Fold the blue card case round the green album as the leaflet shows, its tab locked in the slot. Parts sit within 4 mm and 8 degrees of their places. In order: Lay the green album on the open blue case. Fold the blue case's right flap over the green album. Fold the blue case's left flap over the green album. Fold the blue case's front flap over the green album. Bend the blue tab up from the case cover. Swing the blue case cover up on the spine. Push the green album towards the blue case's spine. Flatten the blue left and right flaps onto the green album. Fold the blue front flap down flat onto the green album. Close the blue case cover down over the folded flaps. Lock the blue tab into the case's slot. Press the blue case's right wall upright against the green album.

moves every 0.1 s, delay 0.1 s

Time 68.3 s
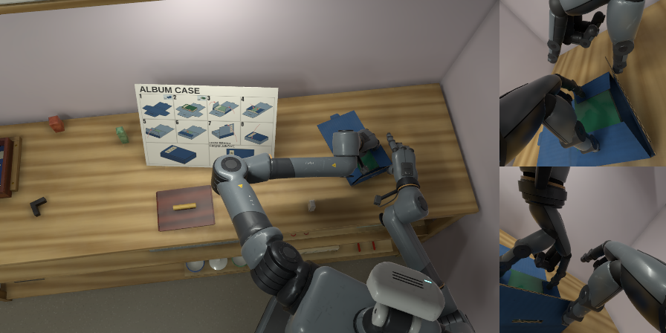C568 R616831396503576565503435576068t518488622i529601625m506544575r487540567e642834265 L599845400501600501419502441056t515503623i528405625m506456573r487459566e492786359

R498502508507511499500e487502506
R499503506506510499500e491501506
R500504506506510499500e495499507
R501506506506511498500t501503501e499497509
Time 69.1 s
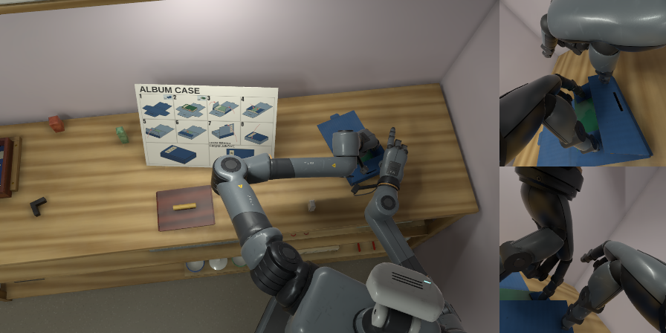C568 R617831400527563572522423559071t517484621i529601625m506544575r487540567e637833271 L598845399501600501420502441056t515503623i528404624m506456573r487459566e492787359

Re505497504
Rt501503501
hold
hold
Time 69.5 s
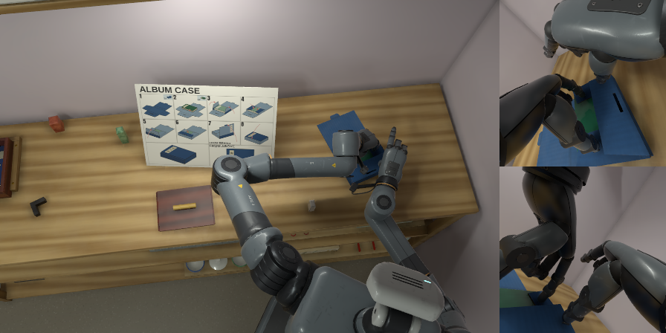C568 R617832401529562573522421557066t517490623i529601625m506544575r487540567e639832273 L598845400501600501420502441056t515503623i528405624m506456573r487459566e492786359

hold
hold
hold
Rt501500500
hold
Rt500499499
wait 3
Rt501501500
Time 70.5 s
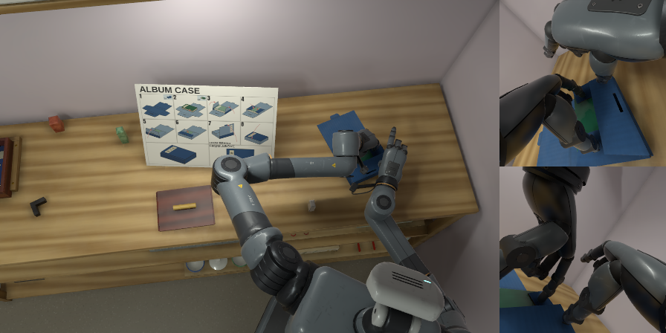C568 R617832401529561573522421557066t517490622i529601625m506544575r487540567e639832273 L599845400501600501420502441056t515503623i528405624m506456573r487459566e492786359

Rt501502501
hold
Rt501503501
hold
Rt501501500
hold
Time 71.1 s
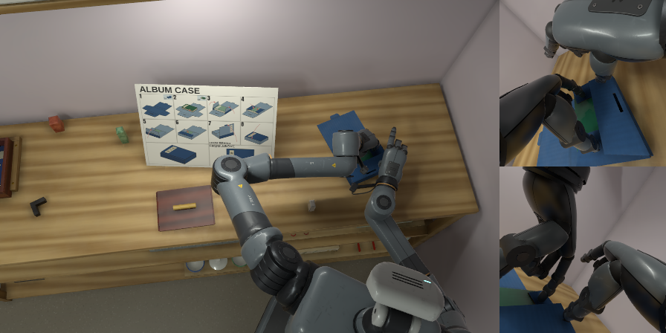C568 R617832401529562573522421557063t518493623i529601625m506544575r487540567e639832273 L599845400501600501420502441056t515503623i528405624m506456573r487459566e492786359

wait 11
Rt500499500
hold
hold
Rt500499499
hold
hold
Rt500501501
Rt500501501
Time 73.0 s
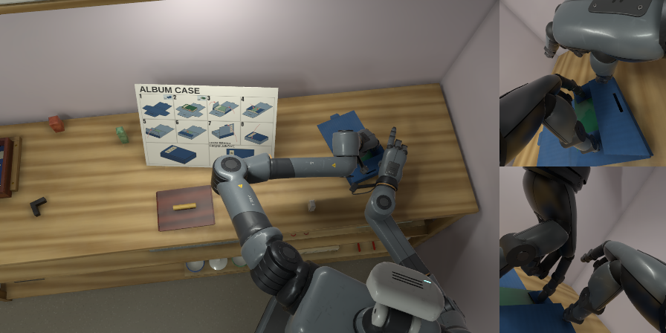C568 R617833401529562573522421557064t518492622i529601625m506544575r487540567e639832273 L599845400501600501420502441056t515503623i528405624m506456573r487459566e492786359

hold
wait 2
Rt500499499
hold
R501503501e504498501
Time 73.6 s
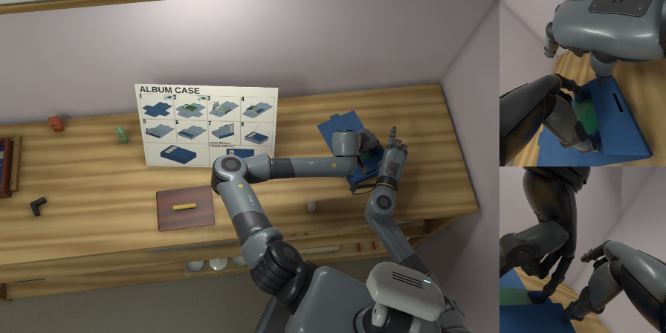C568 R617833401529562573522421557063t518493623i529601625m506544575r487540567e639832273 L599845400501600501420502441056t515503623i528405624m506456573r487459566e492786359

R501505500e507497502
R501506500e508497503
R501505501e507497503
R502504501e504498502
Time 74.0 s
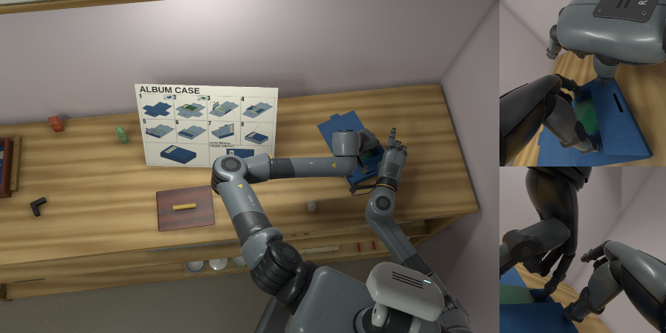C568 R617834401529561573522421557061t518495623i529601625m506544575r487540567e641831274 L599845400501600501420502441056t515503623i528405624m506456573r487459566e492787359

R501503501e501499501
hold
R500502501500500500500
hold
Rt499497500
hold
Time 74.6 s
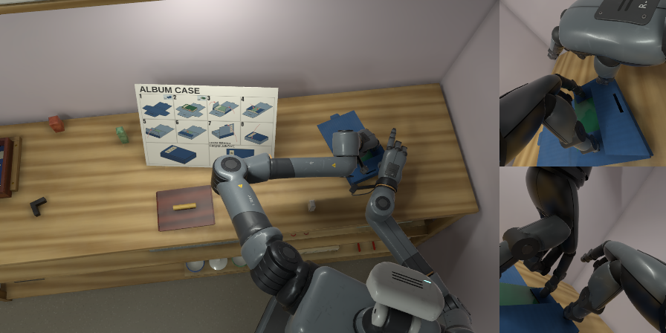C568 R617834401529561573523421557062t518495623i529602625m506544575r487540567e642831274 L599845400501600501419502441056t515503623i528405624m506456573r487459566e492786359

hold
Rt498497499
hold
Rt498498499
R501502501
hold
Rt499498500
hold
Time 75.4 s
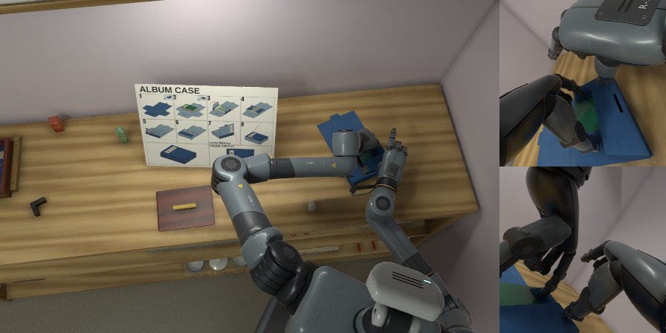C568 R617834401529561573523421557061t517495623i529602625m506544575r487540567e642831274 L599845400501600501419502441056t515503623i528405624m506456573r487459566e492786359

hold
Rt500498499
Rt500497499
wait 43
R500503501 L498499509499494501500t502496501i500502501m500500501
R500505500 L495492520499488501500t502489501i500509501e505494504
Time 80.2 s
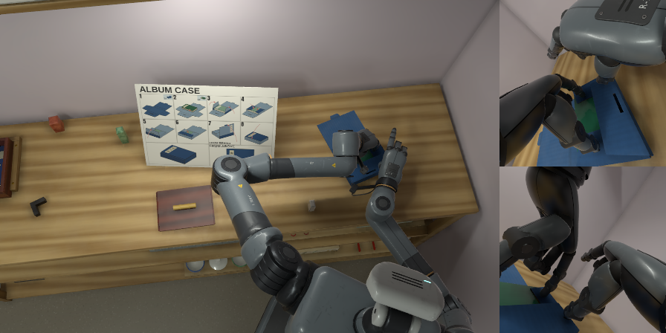C568 R618834401529562573523421557062t518495623i529603624m506544575r487540567e642831274 L599845400501600501419502441056t515503623i528405624m506456573r487459566e492786359

L488490532499485501500t501479501i498519501m500500498r500500497
R501503500 L479493537499483501500t502470498i498528498m500500497
Rt500497499 L475496539499482501500t502471495i498528496r500500497
L475497540499483501500t500510496i501493493m500500503r500501503
